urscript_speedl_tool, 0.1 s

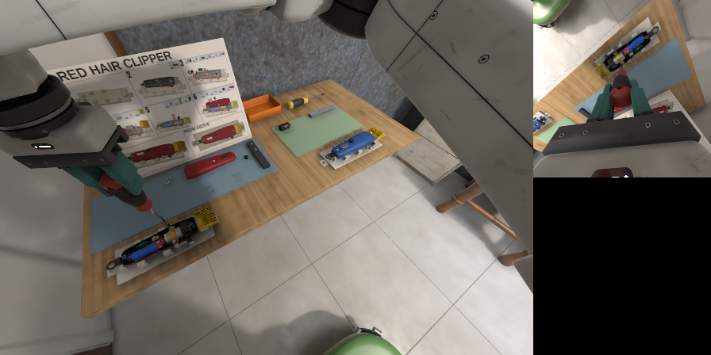R -228 238 156, 0 100 -1, -100 0 -7, 31. Base. Head -28 54. Camera 1303, 0 81 58, 100 0 0

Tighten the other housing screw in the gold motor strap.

speedl(in_tool([0.002, 0.006, 0.003, 0.00, -0.01, -2.18]), a=5)
rq_move(197)
set_base([0.000, 0.000, 0.00])
set_head([0.00, 0.00])
